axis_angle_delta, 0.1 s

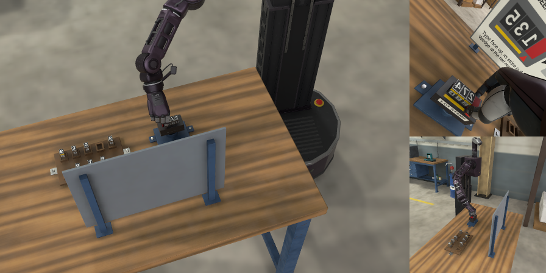R 415 -607 82, 1 -1 -100, 99 13 1, 7, tips 13 26 104, 13 53 105, 6 38 52, -8 36 47, -18 35 43. Base. Camera 1459 -648 1461, -57 9 -82, 18 98 -1

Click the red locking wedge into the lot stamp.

position: 0.0 0.0 0.2; gripper: 0.0; thumb: 0.1 1.3 -0.4; index: 0.2 -1.3 -0.4; middle: 0.0 0.0 0.0; ring: 0.0 -0.1 0.1; little: 0.0 0.0 0.0
base: 0.0 0.0 0.0
